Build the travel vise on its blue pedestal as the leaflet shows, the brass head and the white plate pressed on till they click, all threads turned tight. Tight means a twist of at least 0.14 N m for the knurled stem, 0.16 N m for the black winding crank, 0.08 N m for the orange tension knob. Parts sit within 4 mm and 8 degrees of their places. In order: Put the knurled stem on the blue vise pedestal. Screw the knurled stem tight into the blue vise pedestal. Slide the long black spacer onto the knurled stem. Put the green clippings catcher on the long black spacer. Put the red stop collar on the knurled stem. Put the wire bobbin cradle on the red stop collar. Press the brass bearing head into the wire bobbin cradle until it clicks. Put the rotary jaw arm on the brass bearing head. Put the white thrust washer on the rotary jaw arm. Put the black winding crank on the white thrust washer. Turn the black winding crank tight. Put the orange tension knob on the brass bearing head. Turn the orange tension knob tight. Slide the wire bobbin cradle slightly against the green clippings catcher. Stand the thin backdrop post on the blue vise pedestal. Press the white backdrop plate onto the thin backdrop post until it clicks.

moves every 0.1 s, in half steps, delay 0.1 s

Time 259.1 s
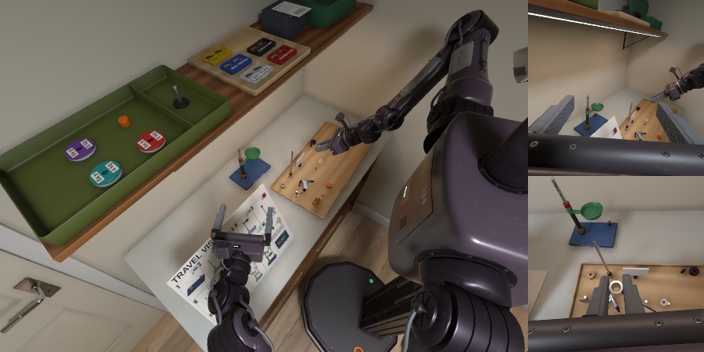C554 R545689424434569531548506587017e640588432 L484640330512508599599497488110e532648211

R409458505503514499500
R401478508503516499500
R399492507502514496500
R398498504502514496500
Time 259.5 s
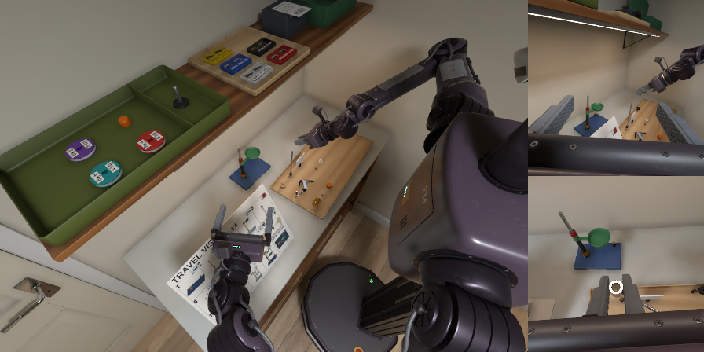C554 R523681426438569539557505582017e635606435 L484640330512508599599497488110e532648211

R399502503502516496500
R398502500502516496500
R399502498502514496500
R399502498502514496500
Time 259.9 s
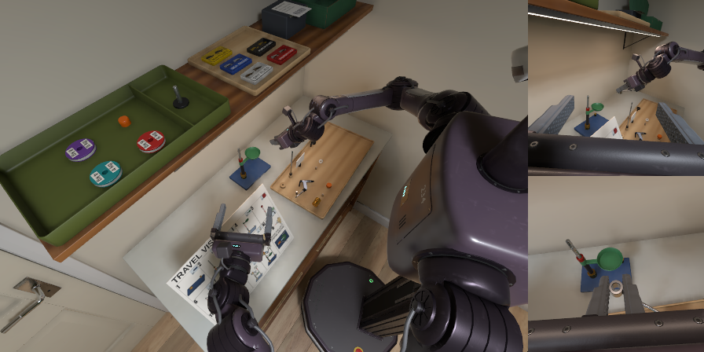C554 R499681427445570546566503575017e612635432 L483640330512508599599497488110e532648211

R400502501502514496500
R402502501503514499500
R406500501503514499500
R421500501501510498500
